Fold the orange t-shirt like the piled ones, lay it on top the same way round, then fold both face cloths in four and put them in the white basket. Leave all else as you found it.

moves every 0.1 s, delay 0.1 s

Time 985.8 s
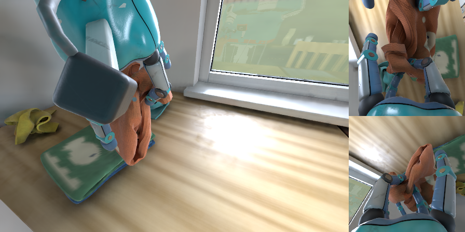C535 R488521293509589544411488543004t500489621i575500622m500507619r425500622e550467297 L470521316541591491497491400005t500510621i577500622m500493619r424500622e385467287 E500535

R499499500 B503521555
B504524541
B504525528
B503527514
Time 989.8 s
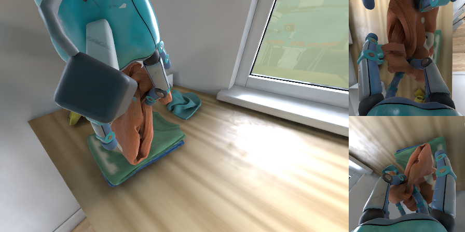C535 R488521293509589544411488543004t500489621i575500622m500507619r425500622e550467297 L470521316541591491497491400005t500510621i577500622m500492619r424500622e385467287 E500535

hold
hold
hold
hold
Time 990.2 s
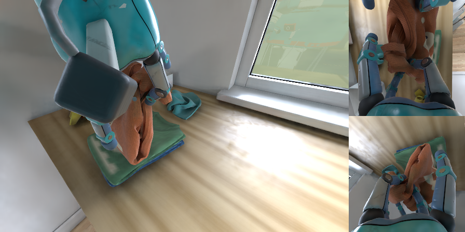C535 R488521293509589544411488543004t500489621i575500622m500507619r425500622e550467297 L470521316541591491497491400005t500510621i577500622m500492619r424500622e385467287 E500535

hold
hold
hold
hold
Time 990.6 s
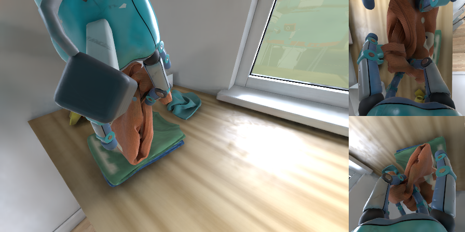C535 R488521293509589544411488543004t500489621i575500622m500507619r425500622e550467297 L470521316541591491497491400005t500510621i577500622m500492619r424500622e385467287 E500535

hold
hold
hold
hold
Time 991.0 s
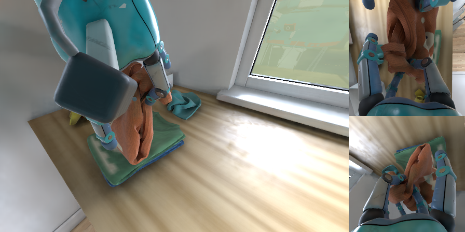C535 R488521293509589544411488543004t500489621i575500622m500507619r425500622e550467297 L470521316541591491497491400005t500510621i577500622m500492620r424500622e385467287 E500535

hold
hold
hold
R497499498e496497499 L496499498
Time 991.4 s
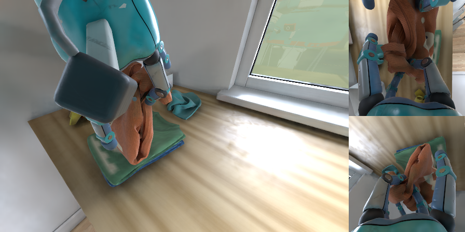C535 R488521293509589544411488543004t500489621i575500622m500507619r425500622e550467297 L470521316541591491497491400005t500510621i577500622m500492620r424500622e385467287 E500535

R493499497e493492498 L493499497
R489499495500501500500e487492496 L490499496500501500500
R487500494e485492495 L489499496
R486502495500501500500 L487502496500501500500
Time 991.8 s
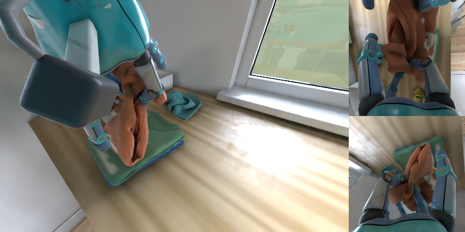C535 R485521293509589544411488544004t500489621i575500622m500507619r425500622e547465296 L468521316541591491497492400005t500510621i577500622m500492620r424500622e383466285 E500535

R486503495500501500500 L487503496500501500500
R487505495500502500500 L488505496
R490505496 L491504497500501501500
R494505497500501501500 L494505498
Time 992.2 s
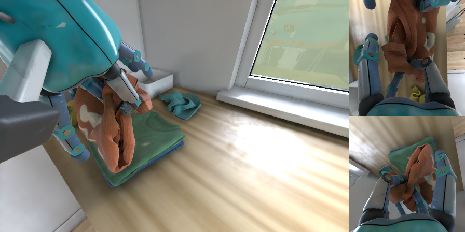C535 R480523291511589543412488546004t500489621i575500622m500507619r425500622e540466294 L463523314541591490495491400005t500510621i577500622m500492620r424500622e379467282 E500535

R497507498 L497507498500501501500
R499510499499501501500 L499510499500501501500
R500512499499500502500 L501512500499501501500
R501512500 L501512500499500502500
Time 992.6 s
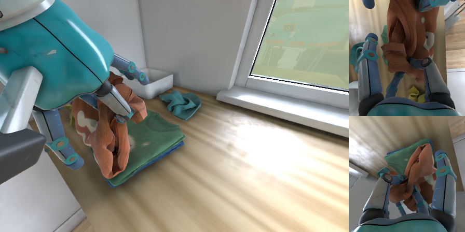C535 R478527290510590543413488547004t500489621i575500622m500507619r425500622e539468294 L461527314539591490494491401005t500510621i577500622m500492620r424500622e379469282 E500535

R502511500499499502500 L501511500499499502500
R503509502499499502500 L503509501
R506506505499498501500 L505506504500498501500
R509504507499497501500 L507504506500497502500
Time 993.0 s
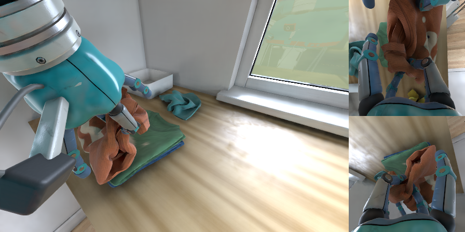C535 R478532291507591542413486547004t500489621i575500622m500507619r425500622e541471294 L461532315538592488494490401005t500510621i577500622m500492619r424500622e381472283 E500535

R511503509499497501500 L508503508499497502500
R511503510500498501500 L509503509499497501500
R511504511500498501500 L509503508
R511505509499497501500 L508504507500498501500
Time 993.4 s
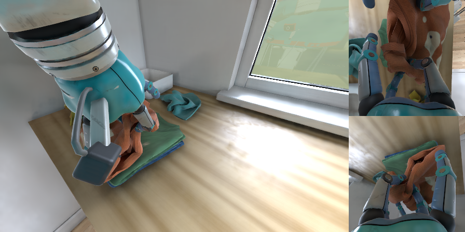C535 R483535295505591541411485544004t500489621i575500622m500508619r425500622e547472296 L465535318536593489499488401005t500510621i577500622m500492619r424500622e385473287 E500535

R510505508499497502500 L507505506499497502500
R508506507499497502500 L506507506499497502500
R508507507498497502500e514510502 L506508505499497502500
R507508507498498502500e515511502 L506508505499497502500
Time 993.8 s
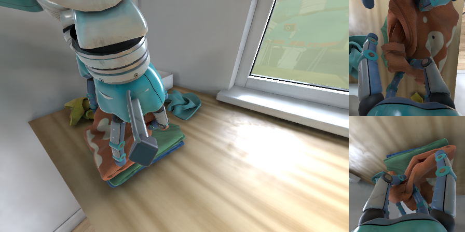C535 R487538299501592540410483540004t500489621i575500622m500508619r425500622e554474298 L468538321534593489503487401005t500510621i577500622m500492619r424500622e389475289 E500535

R507508507499498502500 L505508505499497502500
R507509506499497502500 L505508504498498502500
R507510505498497502500 L504509504498497502500
R507510505497497503500 L505510503498497503500
